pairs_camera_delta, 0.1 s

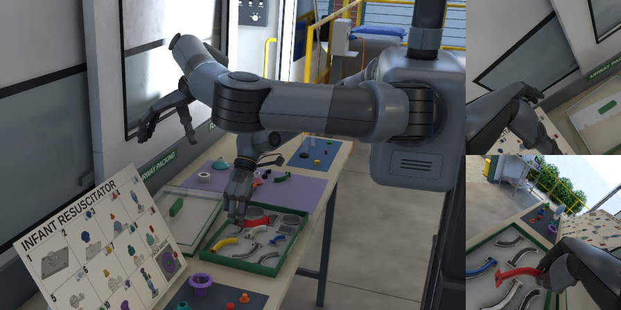R 19 177 1468, -6 94 34, -37 29 -88, 3, tips 16 36 124, 24 55 125, 6 56 125, -14 42 56. L -156 -44 1310, -3 93 36, 97 11 -20, 96, tips 17 13 122, 29 -106 123, 6 -107 125, -18 -107 121. Camera 1624, 3 -93 -37

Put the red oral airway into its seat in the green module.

R: position x=+1 y=+17 z=-44 rotation rx=-0.9 ry=-18.0 rz=-6.9 grip=-3 thumb thumb_x=+2 thumb_y=+17 thumb_z=-6 index index_x=-1 index_y=-10 index_z=-3 middle middle_x=+0 middle_y=-7 middle_z=-3 ring ring_x=+0 ring_y=+0 ring_z=+0 | L: position x=+0 y=+0 z=+0 rotation rx=+0.0 ry=+0.1 rz=+0.0
